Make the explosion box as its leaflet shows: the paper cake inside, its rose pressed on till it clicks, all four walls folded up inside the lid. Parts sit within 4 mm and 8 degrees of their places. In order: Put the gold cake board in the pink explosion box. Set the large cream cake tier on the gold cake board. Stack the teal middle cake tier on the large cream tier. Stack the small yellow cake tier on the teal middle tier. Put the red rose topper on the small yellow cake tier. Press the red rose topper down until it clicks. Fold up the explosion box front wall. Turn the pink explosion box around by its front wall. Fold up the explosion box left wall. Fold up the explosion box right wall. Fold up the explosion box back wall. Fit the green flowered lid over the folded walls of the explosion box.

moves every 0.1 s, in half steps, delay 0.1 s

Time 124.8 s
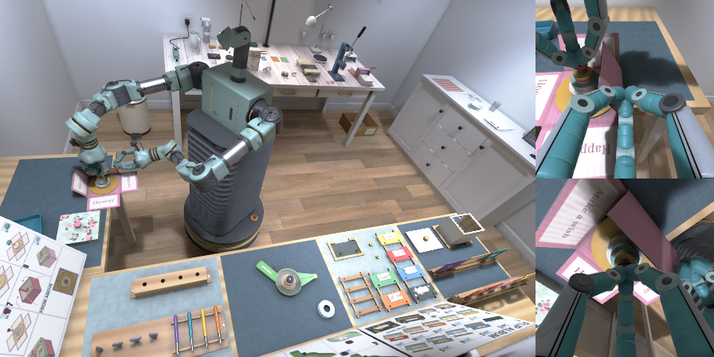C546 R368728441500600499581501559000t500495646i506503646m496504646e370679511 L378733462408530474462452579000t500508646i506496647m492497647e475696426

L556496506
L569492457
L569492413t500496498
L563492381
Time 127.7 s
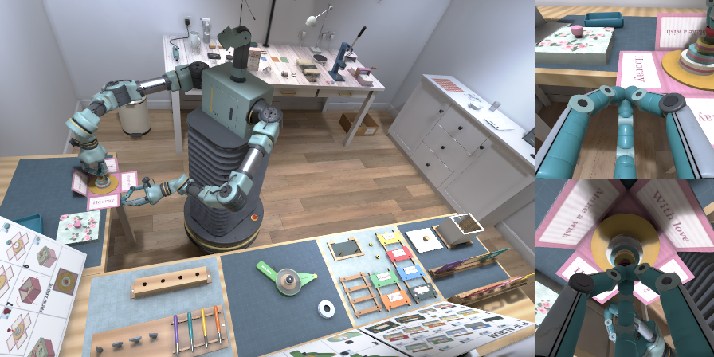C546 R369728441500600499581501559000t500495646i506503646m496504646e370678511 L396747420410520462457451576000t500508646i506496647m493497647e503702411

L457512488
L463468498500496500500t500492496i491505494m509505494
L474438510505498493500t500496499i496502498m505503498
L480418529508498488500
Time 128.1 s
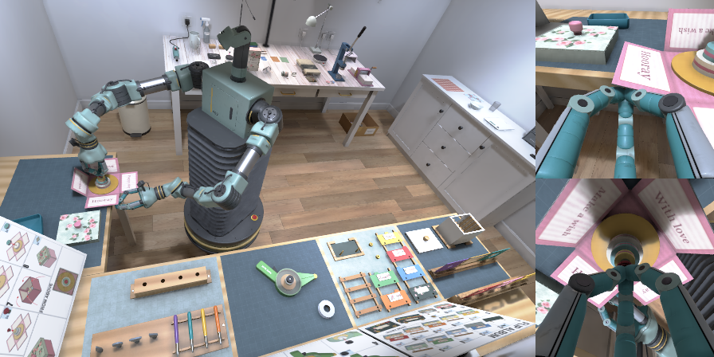C546 R369728441500600499581501559000t500495646i506503646m496504646e370678511 L391748419411518459456451575000t500507646i505496646m493497646e499705415

L482414543508500485500t500497499
L479426560506500483500
L478444571506500483500
L478466571m504503497
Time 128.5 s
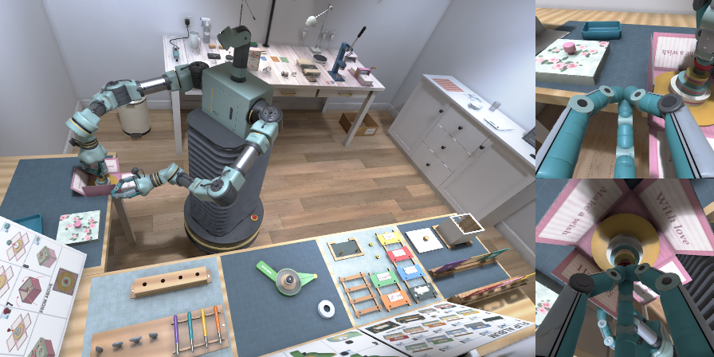C546 R368728441500600499581501559000t500495646i506503646m496504646e370678511 L387735427413527459451452573000t500507647i506495647m493497647e493696413

L481482563
L486494545
hold
L507496499
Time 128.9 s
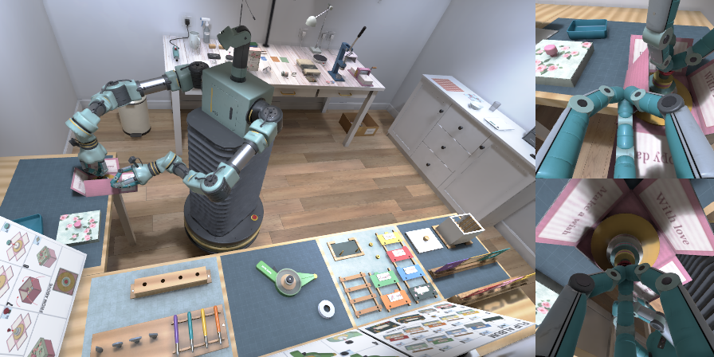C546 R368728441500600499581501559000t500495646i506503646m496504646e370678511 L384733434414530459450452572000t500507647i506495647m493497647e488696416

L524496481
L552496477t500497498e543488470
L579502483i495503497
L602508505
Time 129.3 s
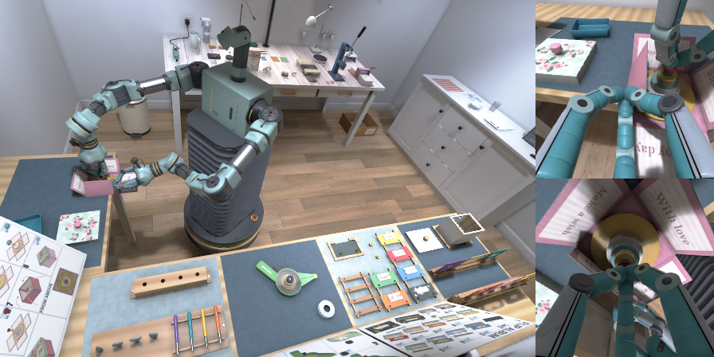C546 R368728441500600499581501559000t500495646i506503646m496504646e370678511 L390733432414530459450452572000t500507646i506495647m492497647e493695413

L611514524
L599516532
L576512531500500500500
L546508521
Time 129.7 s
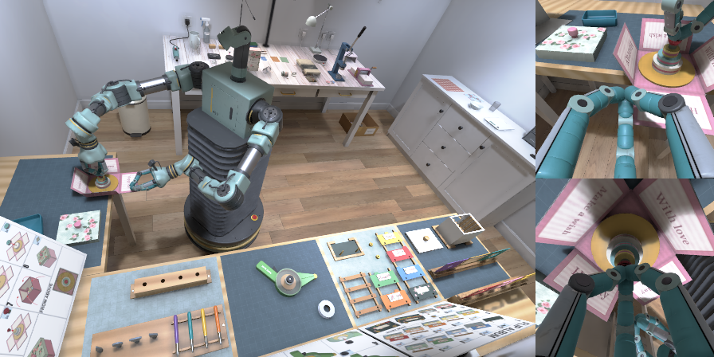C546 R369728441500600499581501559000t500495646i506503646m496504646e370678511 L404735435414530460450452572000t500508646i505496647m492497647e501699410

hold
hold
L504498502
hold
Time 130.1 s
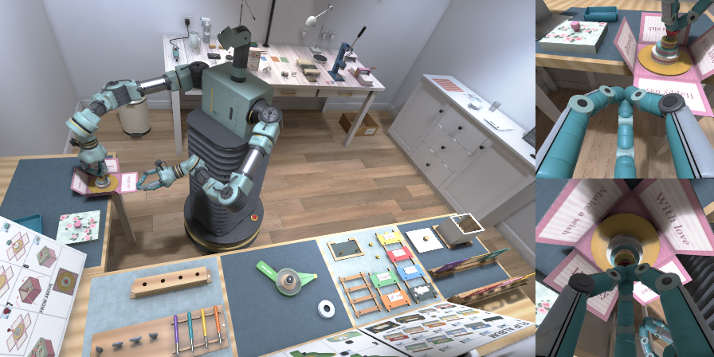C546 R369728441500600499581501559000t500495646i506503646m496504646e370678511 L408736437414530460450452572000t500508646i505496647m492497647e505702410

hold
L504512510500504503500
L505526520498510504500
L505550538497520508500
L499566552497526511500
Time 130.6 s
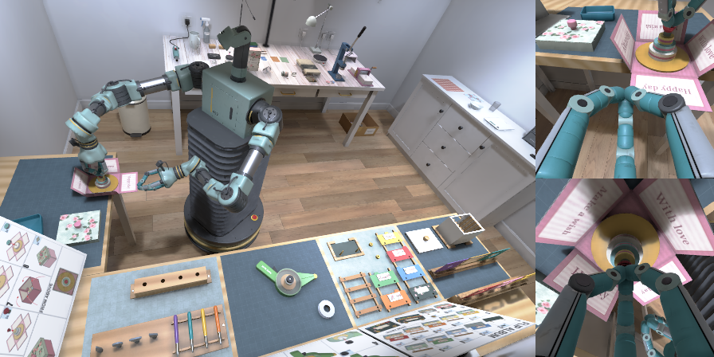C546 R369728441500600499581501559000t500495646i506503646m496504646e370678511 L409740439411528463454452574000t500508646i505496647m492497647e506704411

L481570560495530513500
L460562557495530513500
L446540541497524508500
L442514523
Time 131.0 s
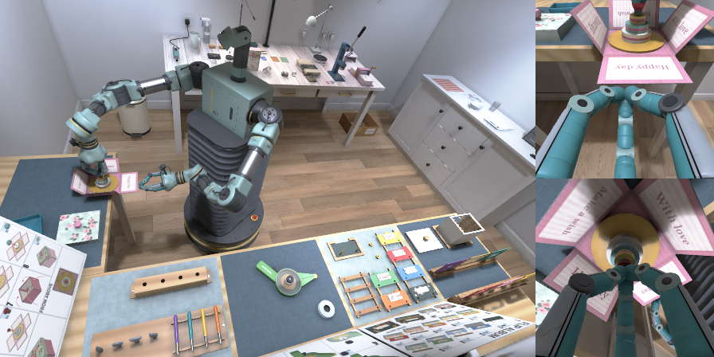C546 R369728441500600499581501559000t500495646i506503646m496504646e370678511 L404750448405521476469451581000t500508646i505496647m492497647e503708415

L450480507500508500500
L460450501502504493500
L463426495502502485500i495503498e457420479
L461416495505500476500e449394476
